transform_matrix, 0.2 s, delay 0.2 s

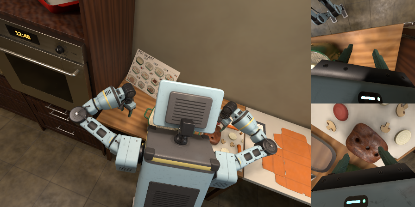R 441 -330 990, 0 0 -100, -79 -61 0, 86. L 380 329 1030, -6 4 -100, 56 83 0, 60. Base. Camera -362 202 2081, 63 -5 -77, 11 -98 15
right matrix: 0.615 -0.789 0.000 0.441 -0.789 -0.615 -0.001 -0.330 0.001 0.000 -1.000 0.990; gripper: 0.086
left matrix: -0.828 0.557 -0.063 0.380 0.555 0.831 0.038 0.329 0.073 -0.004 -0.997 1.030; gripper: 0.060
base: 0.000 0.000 0.000

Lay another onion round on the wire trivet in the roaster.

right matrix: 0.569 -0.822 0.001 0.442 -0.822 -0.569 -0.002 -0.436 0.003 0.000 -1.000 0.960
left matrix: -0.829 0.557 -0.062 0.380 0.555 0.831 0.038 0.329 0.072 -0.002 -0.997 1.031
